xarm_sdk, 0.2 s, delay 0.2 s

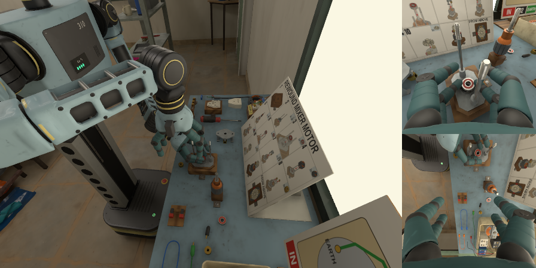R 462 -230 252, 0 0 -100, 100 6 0, 86, tips 19 -51 131, 19 51 131, -19 51 131, -19 -51 131. L 491 -109 68, 83 -32 -45, -35 -94 1, 34, tips 19 25 131, 19 -25 131, -19 -20 133, -19 17 133. Base. Camera 589 -543 619, -15 70 -70, 99 14 -7
right.set_servo_cartesian([462.5, -229.9, 251.8, 180.0, 0.2, 93.6])
right.set_gripper_position(655)
right.move_thumb(18.5, -51.0, 131.1)
right.move_index(18.6, 51.3, 130.8)
right.move_middle(-18.6, 51.2, 131.5)
right.move_ring(-18.6, -51.2, 131.5)
left.set_servo_cartesian([491.4, -108.6, 68.5, 179.3, -63.1, -20.0])
left.set_gripper_position(261)
left.move_thumb(18.6, 25.1, 131.1)
left.move_index(18.6, -25.3, 131.2)
left.move_middle(-18.6, -20.0, 132.9)
left.move_ring(-18.6, 17.2, 133.4)
base.move(0.0, 0.0, 0.0)

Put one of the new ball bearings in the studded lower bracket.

right.set_servo_cartesian([462.5, -229.8, 251.9, 180.0, 0.2, 93.6])
right.set_gripper_position(653)
right.move_thumb(18.5, -50.6, 131.1)
right.move_index(18.6, 51.8, 130.4)
right.move_middle(-18.6, 50.7, 131.5)
right.move_ring(-18.6, -50.7, 131.5)
left.set_servo_cartesian([492.1, -107.7, 63.7, 179.4, -63.0, -19.7])
left.set_gripper_position(260)
left.move_middle(-20.6, -12.9, 130.9)
left.move_ring(-18.6, 10.3, 130.9)
base.move(0.0, 0.1, 0.0)
